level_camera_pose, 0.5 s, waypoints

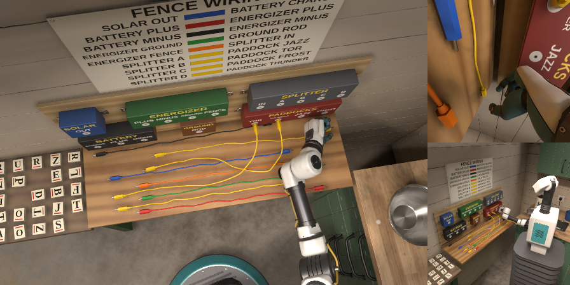R 383 1248 397, 77 56 29, -35 -1 94, 17, tips 15 25 125, 15 69 126, 6 43 74, -10 40 66, -21 39 60. Base. Camera 1293, 0 96 27, 100 0 0
R596812349577556529465499594017t500500500i500500500m500500500r500500500l500500500 B500500500

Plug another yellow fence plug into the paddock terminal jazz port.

R596812349578556529466499594000t500514497i501483497m500500498r500500498l500500498
